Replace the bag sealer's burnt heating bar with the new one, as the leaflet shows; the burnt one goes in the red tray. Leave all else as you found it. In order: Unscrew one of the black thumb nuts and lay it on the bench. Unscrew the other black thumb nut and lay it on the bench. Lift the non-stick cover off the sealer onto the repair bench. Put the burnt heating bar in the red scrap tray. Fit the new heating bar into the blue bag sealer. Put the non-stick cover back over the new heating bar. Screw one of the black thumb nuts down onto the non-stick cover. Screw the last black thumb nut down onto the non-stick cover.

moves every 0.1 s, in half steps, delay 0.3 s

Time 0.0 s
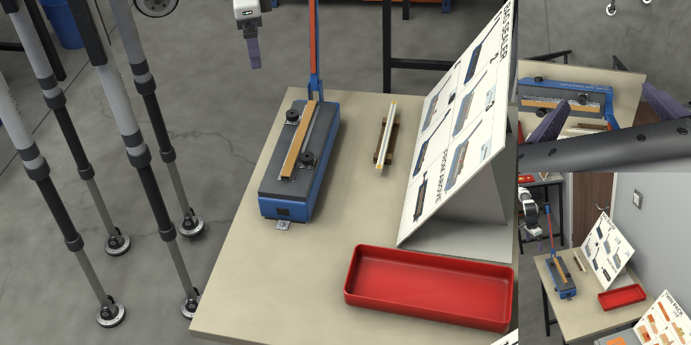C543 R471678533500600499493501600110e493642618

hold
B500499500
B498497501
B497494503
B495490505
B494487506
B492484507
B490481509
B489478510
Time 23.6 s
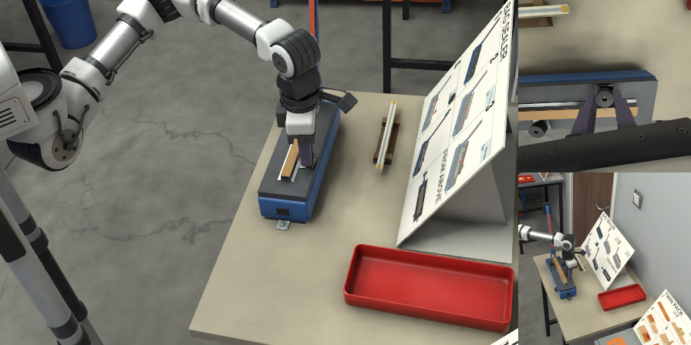C543 R492706482500600500512500401026e429646546

R500500500500380500500e502504501
R500500500500380500500e499490496
R500500500500382500500e503502499
R500500500502382501500e500500500
R500500500500390500510
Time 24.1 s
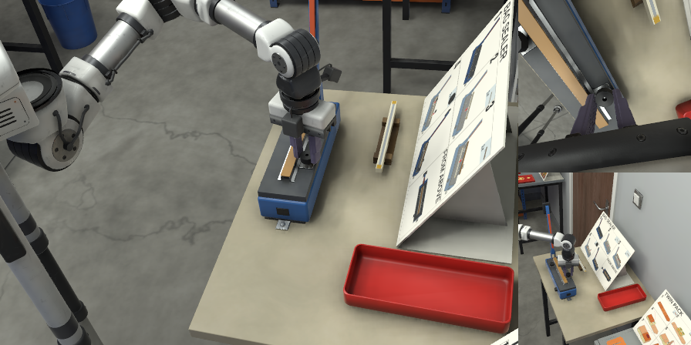C543 R492706482500600500595500468026e429647546

R500500500500432500509
R500500500502476501500
hold
hold
hold
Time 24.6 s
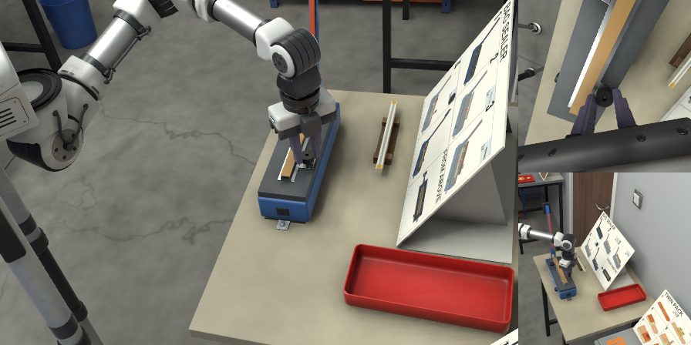C543 R492706482500600500591500541036e428644545

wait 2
R500500500500548500500
R500500500498598499500
R500500500498618499500
R500500500500618500500e510538508
R500500500500618500500
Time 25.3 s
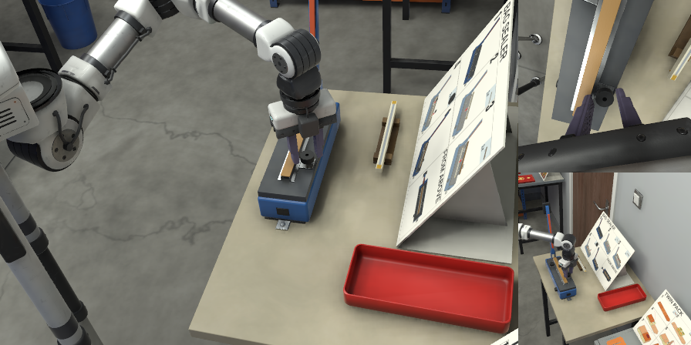C543 R492706482500600500600500495035e429647546

R500500500500618500500
R500500500500618500500
R501500498500618500500
R500502500500618500500
R500500500500618500500
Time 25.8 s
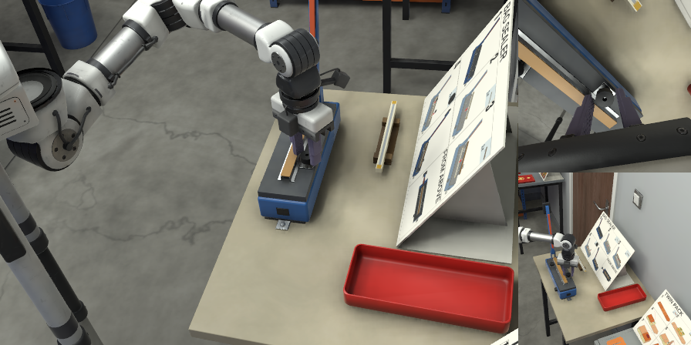C543 R492706482500600500540500408035e431656548

R500500500500618500500e509528499
R500500500502618501500
R500502500501618503500e501494498
R500500500499618502500
R500498500499618502500
